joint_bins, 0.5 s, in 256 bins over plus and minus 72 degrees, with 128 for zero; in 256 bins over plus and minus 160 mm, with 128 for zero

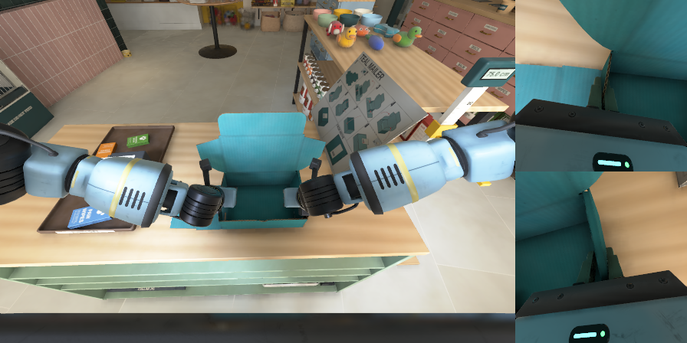R joints 123 27 -127 114 -135 59 -73, 509 -122 26, 49 3 -87, 2 -100 -2, 20. L joints 116 27 -123 113 -154 66 -72, 539 108 29, 67 -6 -74, -8 -100 0, 2. Torso joints 390. Base. Head 0 50. Camera 195 0 539, 64 0 -77, 0 -100 0

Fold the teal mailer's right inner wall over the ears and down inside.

127 128 129 128 128 129 128 19 128 128 128 128 128 128 128 1 128 128 128 128 128 128
